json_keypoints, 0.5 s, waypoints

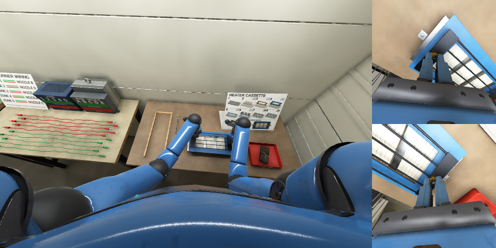R 436 -340 97, 0 0 -100, 63 -78 0, 12. L 477 -80 99, 0 0 -100, 37 -93 0, 12. Base. Camera 98 -5 893, 53 -4 -85, -7 -100 0
{"right": {"points": [436.1, -340.4, 217.4, 425.5, -327.8, 97.5, 445.7, -352.8, 97.4]}, "left": {"points": [477.4, -79.9, 219.1, 483.1, -94.9, 99.1, 471.2, -65.1, 99.1]}, "base": [0.0, 0.0, 0.000]}

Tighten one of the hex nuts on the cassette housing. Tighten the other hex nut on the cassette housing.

{"right": {"points": [436.0, -340.1, 217.7, 427.8, -317.9, 97.7, 444.7, -361.9, 97.7]}, "left": {"points": [478.6, -79.7, 219.3, 480.0, -103.1, 99.3, 476.6, -56.2, 99.4]}, "base": [-0.2, 0.3, 0.000]}
